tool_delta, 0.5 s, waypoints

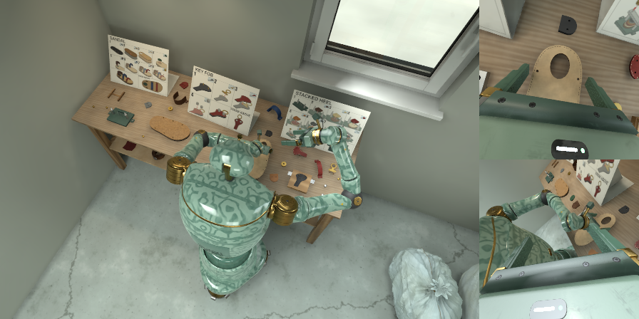R 218 1185 763, -80 52 30, 55 41 73, 110. L 116 1544 929, 21 82 53, 93 0 -36, 110. Base. Camera 1589, -1 88 48, 100 1 0

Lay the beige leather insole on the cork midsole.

R500500500 L493500517 B500500500
